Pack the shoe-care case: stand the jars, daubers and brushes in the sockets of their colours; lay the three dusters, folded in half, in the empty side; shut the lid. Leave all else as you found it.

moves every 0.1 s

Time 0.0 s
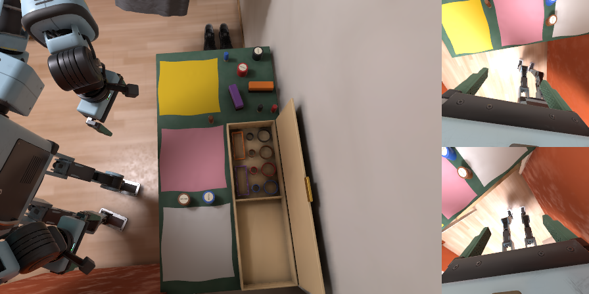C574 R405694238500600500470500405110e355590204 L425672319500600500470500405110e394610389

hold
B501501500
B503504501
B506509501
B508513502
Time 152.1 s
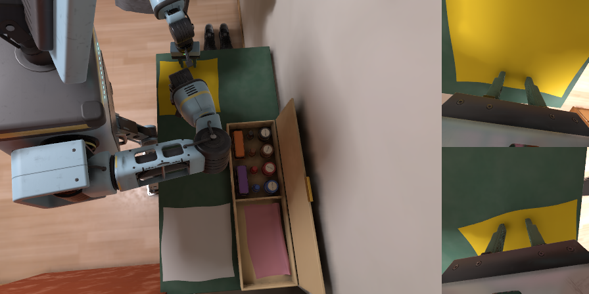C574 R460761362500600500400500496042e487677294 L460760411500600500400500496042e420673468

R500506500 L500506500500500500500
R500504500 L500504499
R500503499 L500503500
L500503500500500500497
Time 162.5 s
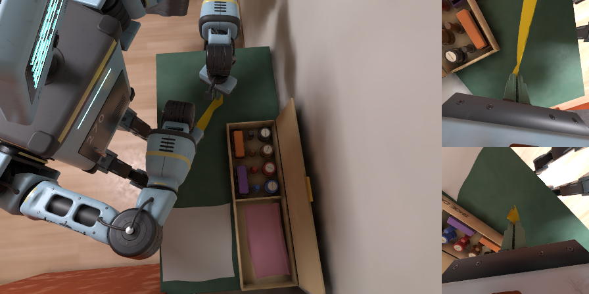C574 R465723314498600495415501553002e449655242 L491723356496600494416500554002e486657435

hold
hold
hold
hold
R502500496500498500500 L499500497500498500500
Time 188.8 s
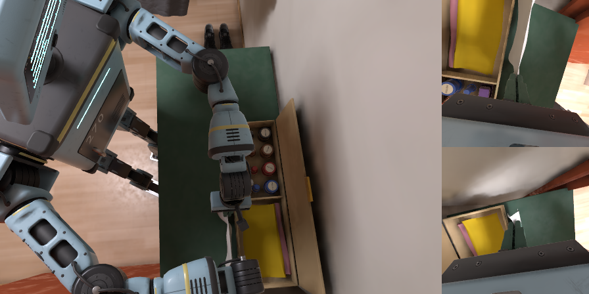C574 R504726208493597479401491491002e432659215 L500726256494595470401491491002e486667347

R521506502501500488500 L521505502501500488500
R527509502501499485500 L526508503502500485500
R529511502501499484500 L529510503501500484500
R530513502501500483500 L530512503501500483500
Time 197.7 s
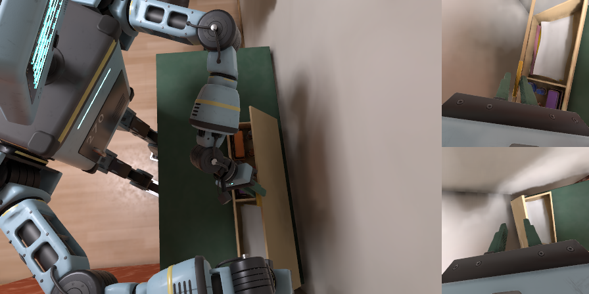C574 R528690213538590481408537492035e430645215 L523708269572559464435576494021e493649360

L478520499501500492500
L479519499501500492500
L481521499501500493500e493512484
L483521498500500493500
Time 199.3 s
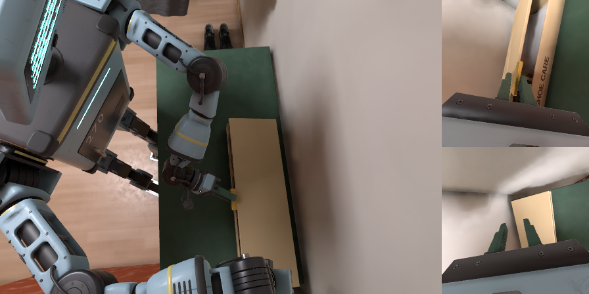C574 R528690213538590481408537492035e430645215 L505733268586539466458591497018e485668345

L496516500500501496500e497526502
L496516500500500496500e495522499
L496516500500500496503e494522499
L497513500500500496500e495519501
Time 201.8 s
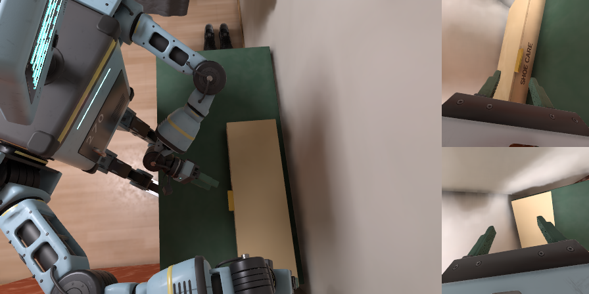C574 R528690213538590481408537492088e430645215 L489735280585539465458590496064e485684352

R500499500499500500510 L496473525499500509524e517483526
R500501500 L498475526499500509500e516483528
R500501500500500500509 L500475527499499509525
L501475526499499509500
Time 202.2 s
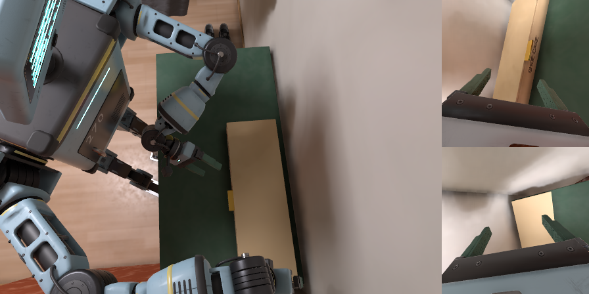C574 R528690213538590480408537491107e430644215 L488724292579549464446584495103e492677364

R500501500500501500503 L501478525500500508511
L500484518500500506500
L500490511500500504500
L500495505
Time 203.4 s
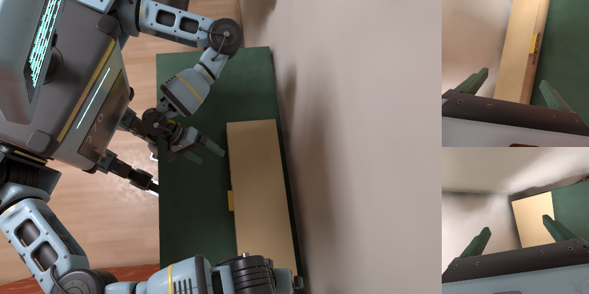C574 R528690213538590480408537492110e430645215 L488718299575556464439579495109e496672375

done
